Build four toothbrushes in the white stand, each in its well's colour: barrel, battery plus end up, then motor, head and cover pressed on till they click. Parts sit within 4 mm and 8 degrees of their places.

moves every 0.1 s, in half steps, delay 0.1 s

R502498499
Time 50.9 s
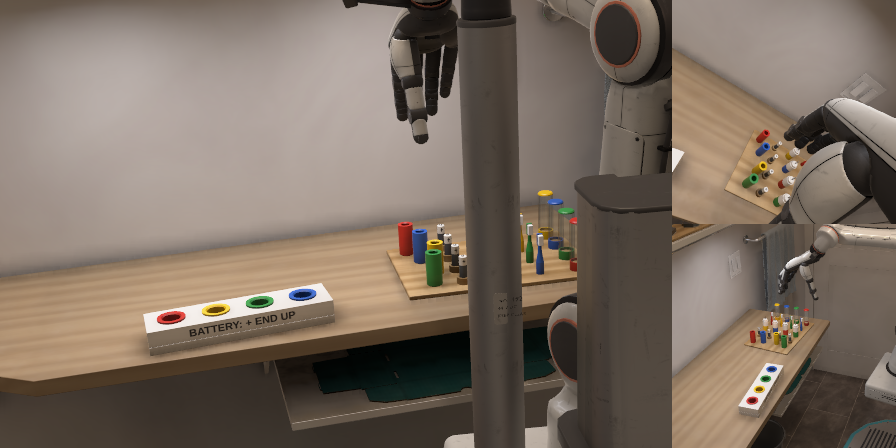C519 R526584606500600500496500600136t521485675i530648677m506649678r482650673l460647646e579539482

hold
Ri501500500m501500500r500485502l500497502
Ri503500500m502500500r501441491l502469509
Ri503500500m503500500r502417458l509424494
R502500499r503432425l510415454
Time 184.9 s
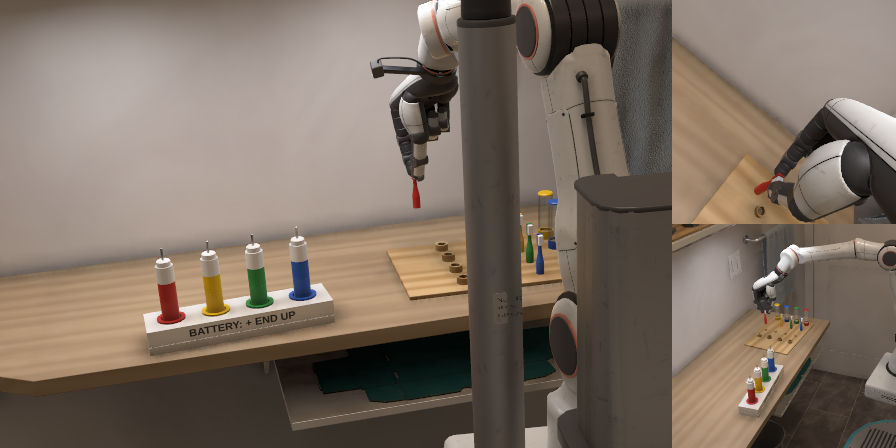C519 R526615652501600500474500597000t521554676i523581678m510564589r486561580l469559572e566543522

R411472448499488503500
R409472449499490503500
R410472451498490501500
R409472449498490501500
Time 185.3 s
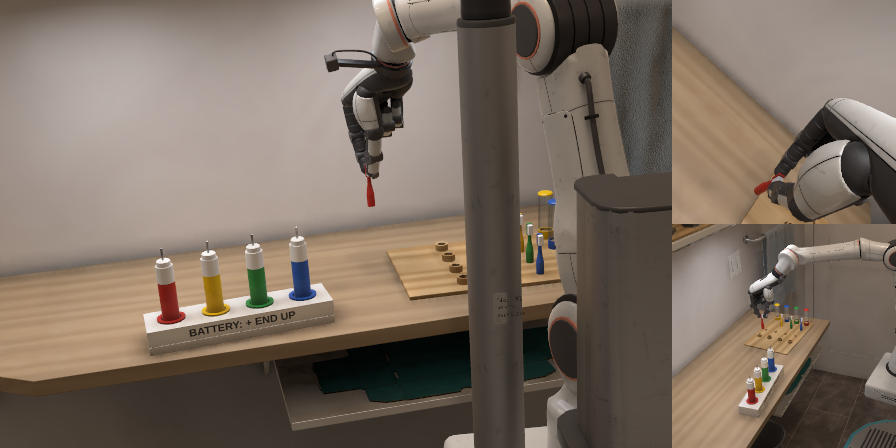C519 R506609641500600500467500594000t521554676i523581678m510564589r486561580l469559572e564541517

R409472449501490502500
R411472448501490502500
R411472448498488501500
R409476449498488501500
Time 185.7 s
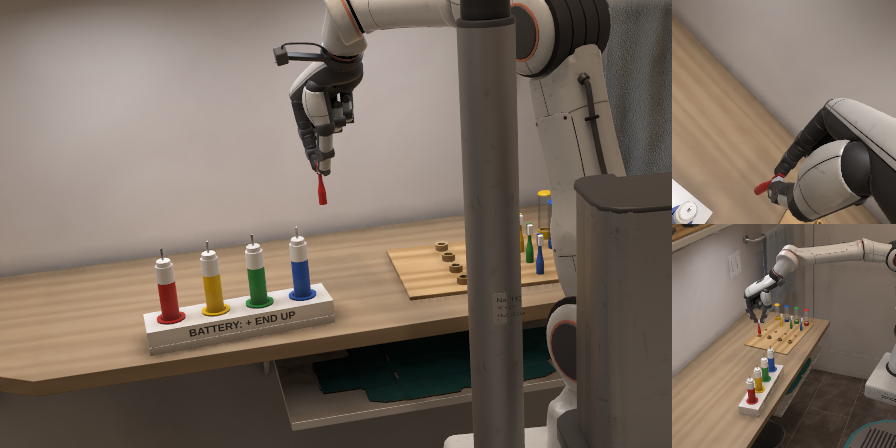C519 R486603630500600501460499592000t521554676i523581678m510564589r486561580l469559572e561541514

R409476449499490503500
R409476449499490503500
R410478451498490501500
R409480449498490501500
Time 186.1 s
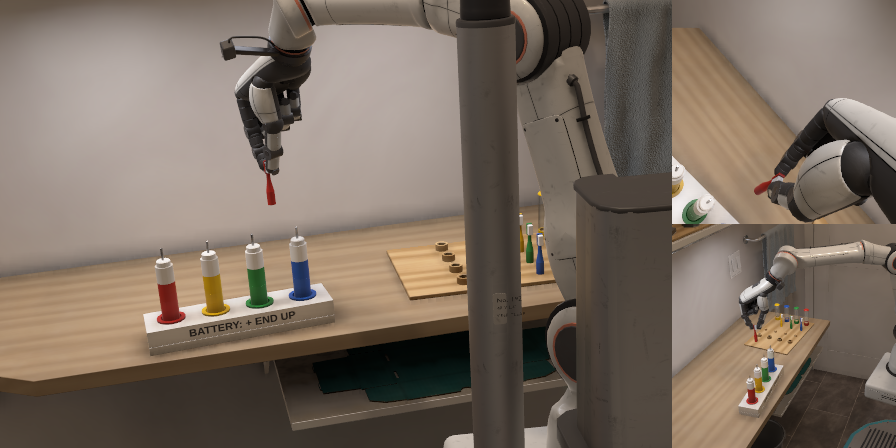C519 R462598618501600500452500588000t521554676i523581678m510564589r486561580l469559572e553543516

R411482448501488502500
R408484447501488502500
R409488449499490503500
R409498449499490503500
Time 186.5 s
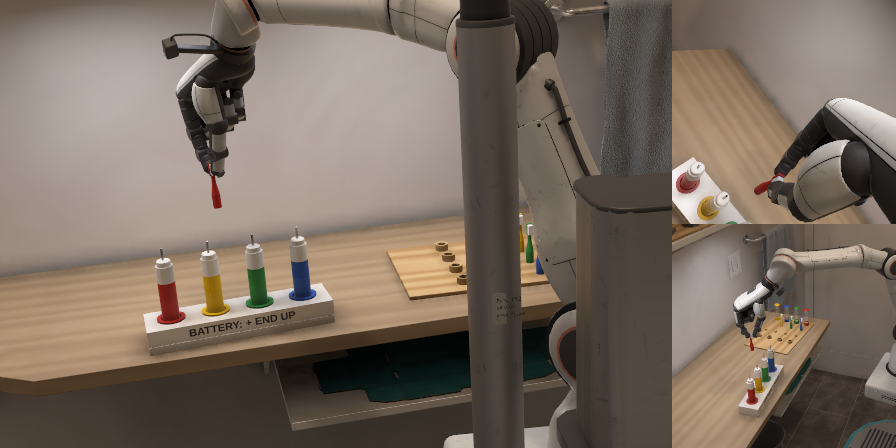C519 R444595608501600501446500584000t521554676i523581678m510564589r486561580l469559572e547545517

R415506453499490503500
R430520461499492503500
R453532473501494502500
R476536485
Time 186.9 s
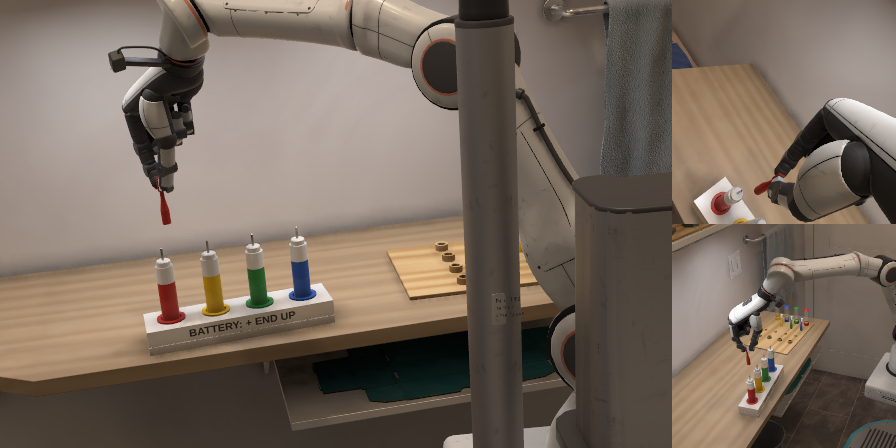C519 R427598599501600500440500580000t521554676i523581678m510564589r486561580l469559572e537549519

R492532493t502513496i502486495r499501499
R502520499
hold
hold
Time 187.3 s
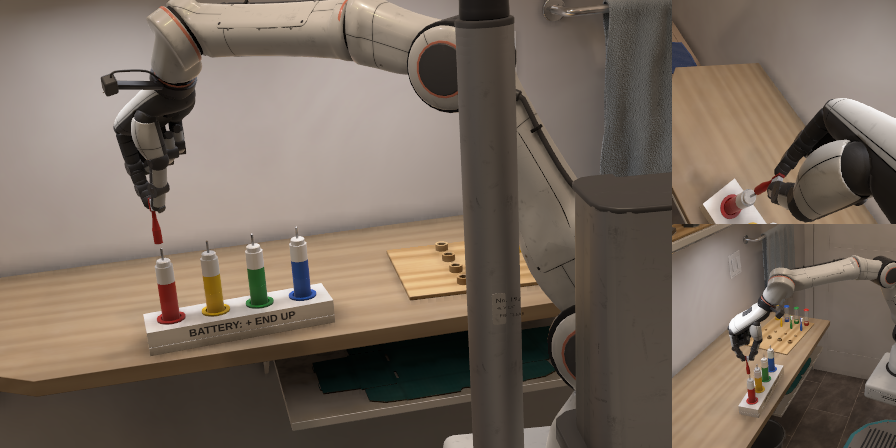C519 R425604597500600501440500580000t521553676i523581678m510564589r485561580l469559572e536549518

hold
R507502497501500502500t503516494i503484494
R512508492502500504500t503522492i504478492
R510510493i504478491
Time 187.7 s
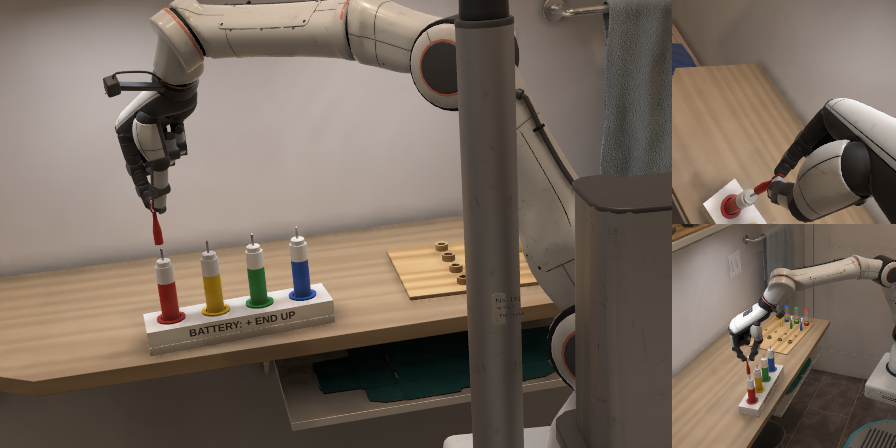C519 R425605597499600501440499580000t522554676i523581678m510564589r485561579l469559572e537549518

R504510498t503523492i504477491
R502512499
R502514499
R504514498
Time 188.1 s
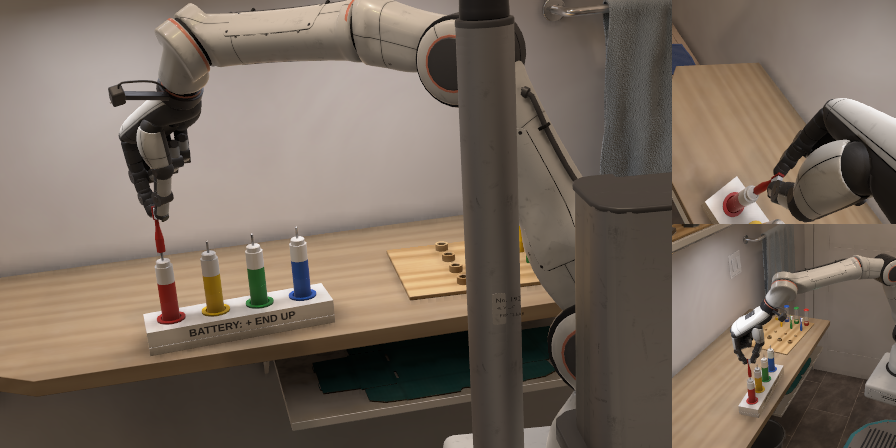C519 R426608597498600501440498580000t522554676i524581678m510564589r485561579l469559572e539548517

R504520498
R502518499
hold
hold
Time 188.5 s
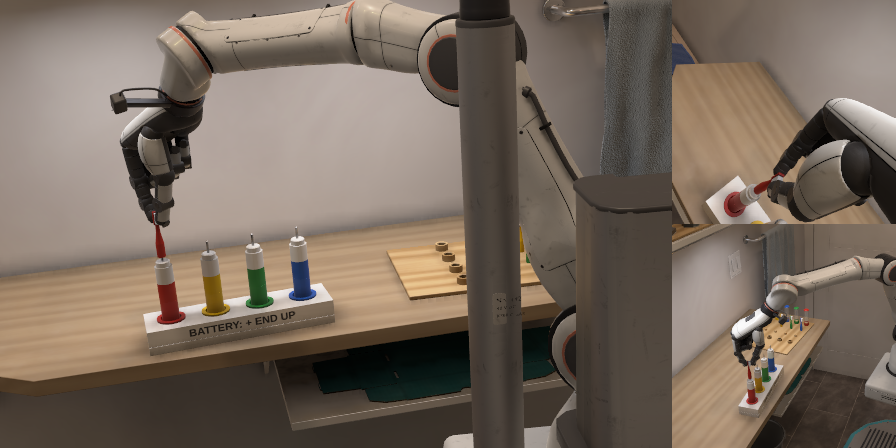C519 R426610597498600502440497580000t522554676i524581678m510564589r485561579l469559572e539548517

hold
R504502498t502512496i501488496
R504498498t500501500i500499500
Rt500499500i500501500
R502498499t500499500i500501500
Rt500498500i500502500
R502494499t500498500i500502500
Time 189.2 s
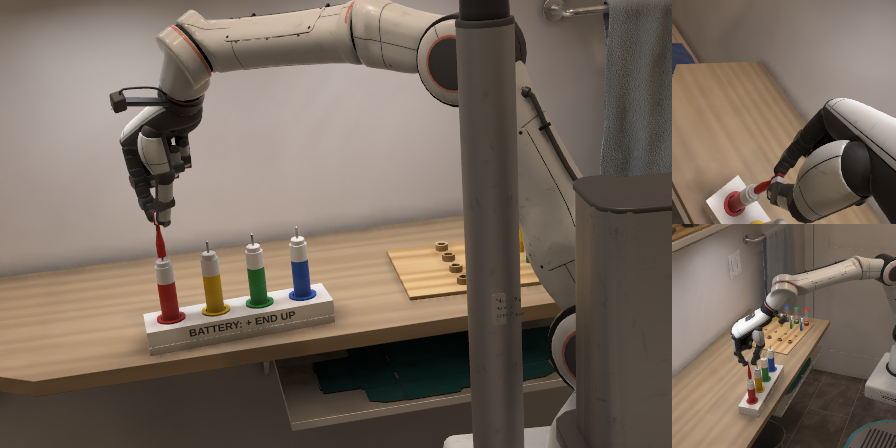C519 R426610597498600501440498580001t521551677i524583678m510564589r485561579l469559572e539548517

R502482499t500493500i499506500m500498506r500497504l501498505
R504468498t500494500i498504500m500499505r501496505l500498505
R504464498t500496500m499498511r500498508l501498508
R502468499m499500507r500499505l501499506
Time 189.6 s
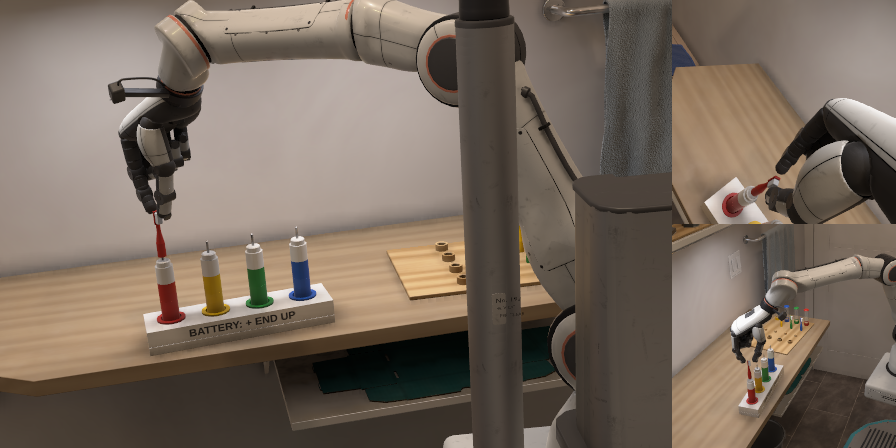C519 R426605597498600501440498580009t521545677i522588678m510563594r486558584l469557576e539548517

R502482499m499501506l500500504
R502492499m500500503r500500503l500500502
Rm500500503r500500503l501500502
Rm500500503r500500503l501500502
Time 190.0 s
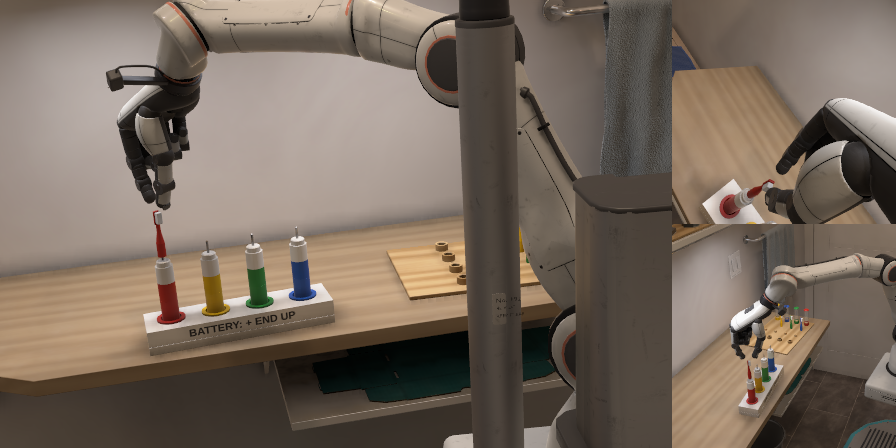C519 R426602597498600501440498580009t521545677i522588678m509562602r486557590l469556582e538548517

Rt500503500i500497500m500500503r500500504l501499502
R502498499t500505500i500494500r500500503
R503500501
R501502502t500504500i501494500
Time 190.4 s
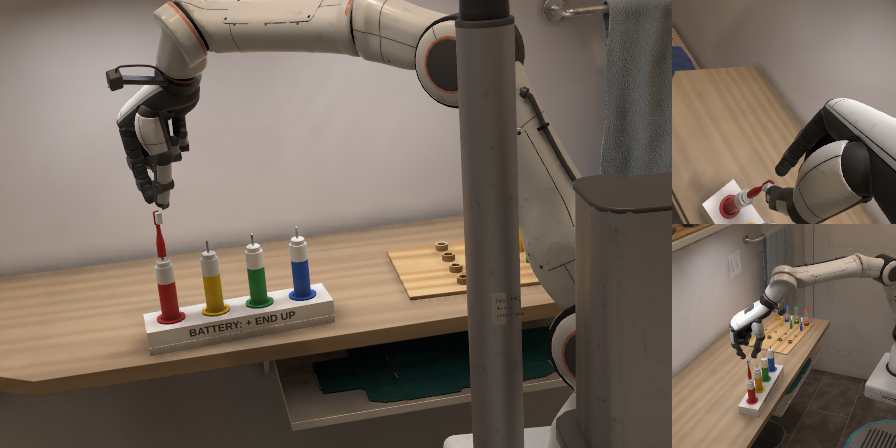C519 R426602597498600501440498580003t521548677i522584678m509562605r486557594l470555584e538548517

R502502504t500504500i501494500
R502502504t500504500i501494500
R501504502t500504500i501494500
Rt500504500
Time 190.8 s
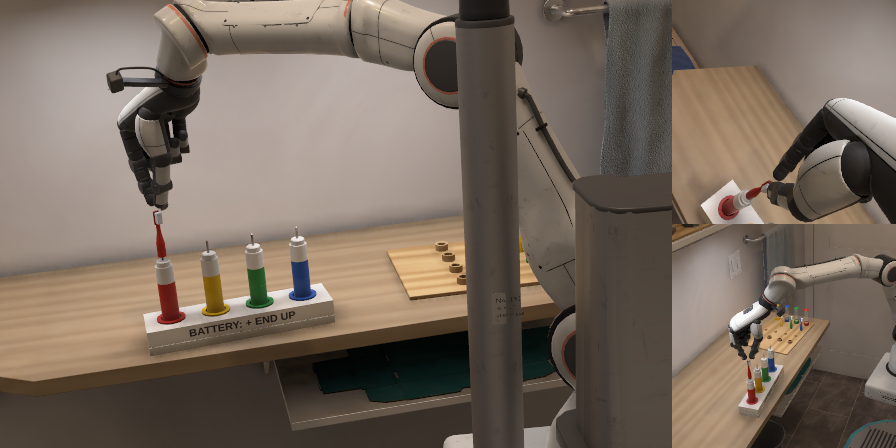C519 R425603598498600501440498580000t522553677i523577679m509562605r486557594l470555584e538549518

R502502499t500504500
R504506498t500505500
R504512498t500503499i500495499
R502514499t500508497i501489496m500500497r500500497l500500498
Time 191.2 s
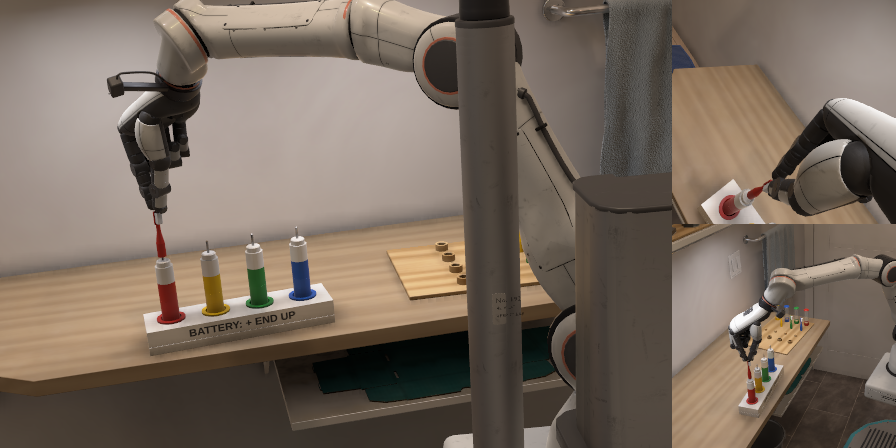C519 R425605598499600501440498580000t522557677i524575679m509562605r486557594l470555584e538549518

R502516499t500506498i501490497m500499495r500500496l501500496
R503522497r500500496
R503526497t502508498i501495499m500500496r500501496l501501497
R501532497l500501498
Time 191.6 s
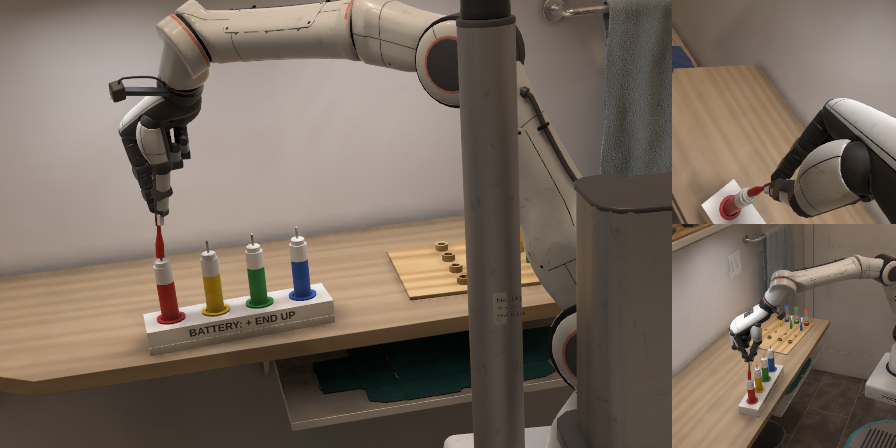C519 R426606598498600502440497580000t520557677i524570677m509561600r486557590l470556581e538548517

R501538497t502507498
R503544497
R504548498
R502548499
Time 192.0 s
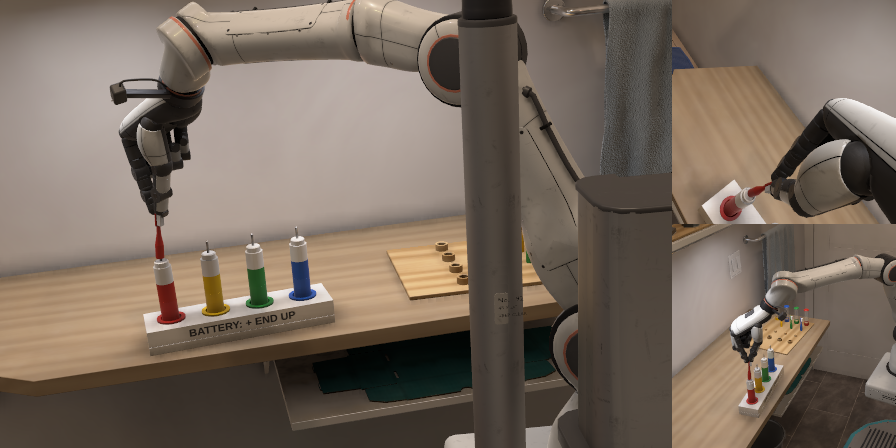C519 R425607597497600503440496580000t519558676i524571678m509562598r486558588l470557579e538548517

hold
hold
R502544499
R504546498
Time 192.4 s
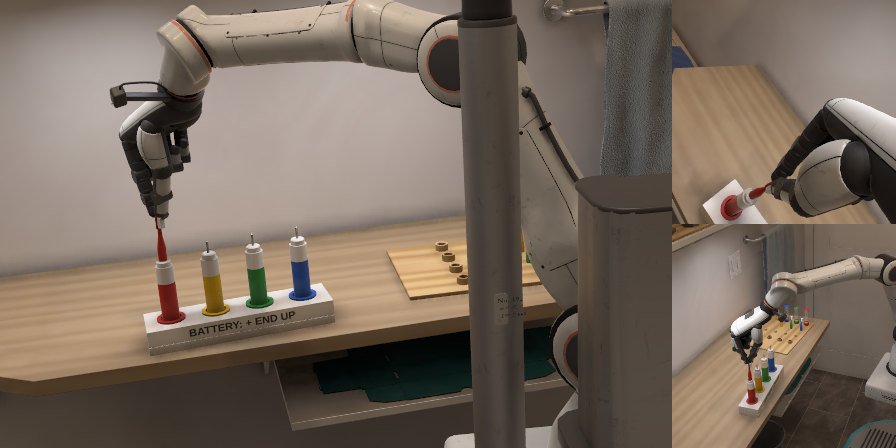C519 R425608597497600502440496580000t519559676i524572678m509562598r486558588l470557579e538548517

hold
R502548499
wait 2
R503530501t502502500i501496499
R501514502t500499500i500499500
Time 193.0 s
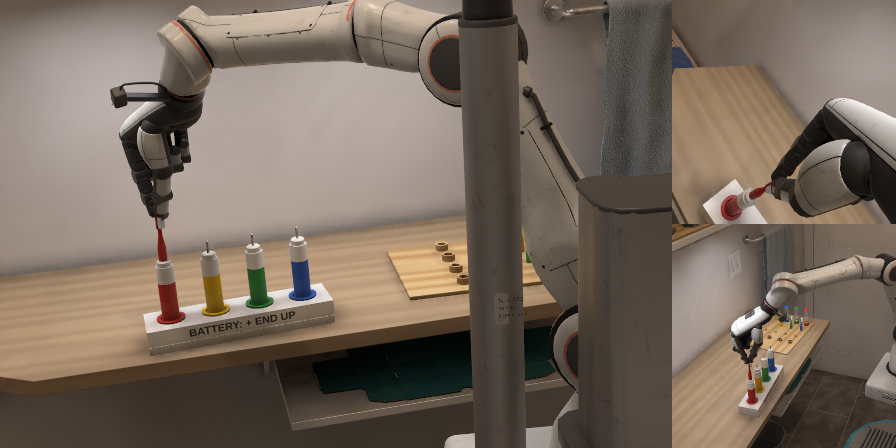C519 R425608597497600502440496580000t519559676i524572678m509562598r486558588l470557579e538548517

R501500502i500501500
R503486501t500501500i500499500
R510470502t500501500i500501500
R520460506501502502500t502495500i499509500m500500503r500500503l500500502
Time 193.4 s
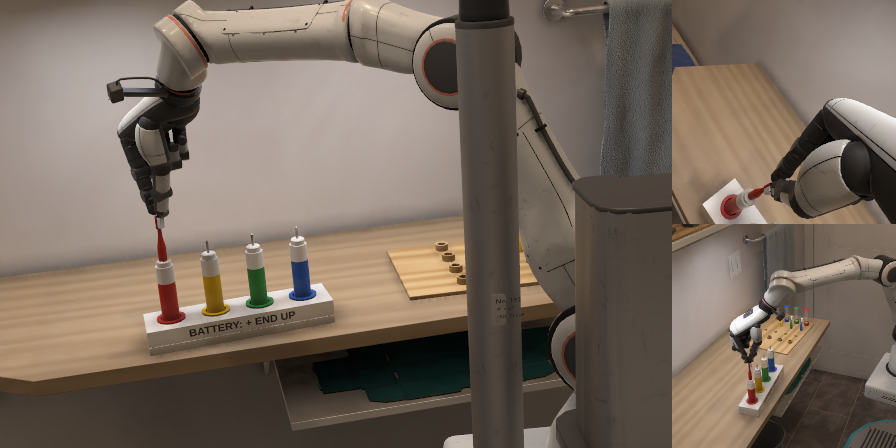C519 R425606598499600501440498580000t518557676i524572678m509562598r486558588l470557579e538549518

R541462514501504502500t503488500i498513500m500500505
R563470524500506500500t503488501i498514500m500500505r500500503l500500502
R583482533499508498500m500500503r500500503l500500502
R594494539497510499500m500500502l500500502
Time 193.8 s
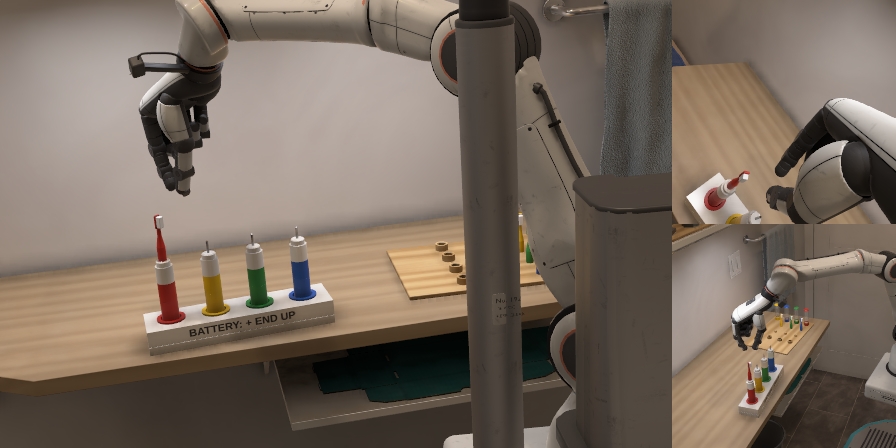C519 R436599602498600502443497582006t521546677i522586678m509562604r486558591l469557581e543546516

R598504542498510501500r500499502
R598510542500510500500l501499501
R597514540501510497500l501499501
R597514540501512497500l501499501
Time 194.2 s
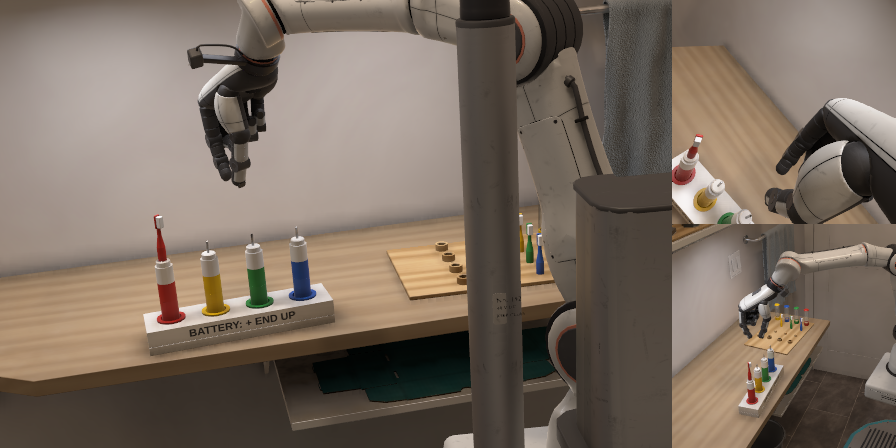C519 R457600611498600501449498586009t521545677i522588678m509562605r486557593l469556584e553542513

R597514540499512498500
R597514540499510498500
R594516539499510498500
R596516538501510497500
